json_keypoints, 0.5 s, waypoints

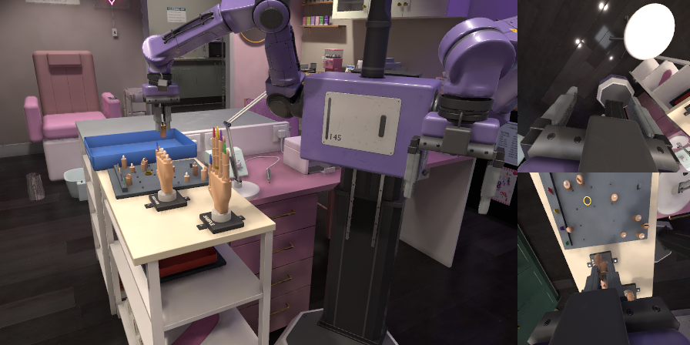R 313 -525 208, 0 -1 -100, -86 52 -1, 16. L 504 248 244, 0 0 -100, 0 -100 0, 94. Base. Camera 1115 268 475, -81 -47 -35, -51 86 2
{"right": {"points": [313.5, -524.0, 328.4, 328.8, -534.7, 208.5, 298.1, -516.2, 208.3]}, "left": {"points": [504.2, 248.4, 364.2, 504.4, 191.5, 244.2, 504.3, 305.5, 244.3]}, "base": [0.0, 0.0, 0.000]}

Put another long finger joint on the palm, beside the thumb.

{"right": {"points": [354.8, -497.6, 320.9, 364.0, -503.3, 201.0, 346.8, -493.0, 200.9]}, "left": {"points": [504.3, 248.0, 364.4, 504.4, 191.0, 244.4, 504.4, 305.0, 244.4]}}
